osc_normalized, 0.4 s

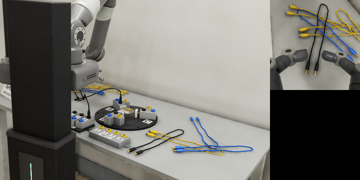R 595 285 133, 44 60 -67, 80 -61 -2, 26, tips 0 -26 158, 30 125 156, 0 24 160, -30 124 157. Base. Camera -954 -729 636, 88 37 -30, 41 -91 6

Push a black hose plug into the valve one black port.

[-0.033, -0.075, 0.009, -0.176, 0.138, 0.243, 0.66, 0.000, 0.000, 0.000, 0.000, 0.000, 0.000, 0.000, 0.000, 0.000, 0.000, 0.000, 0.000, 0.000, 0.000, 0.000]
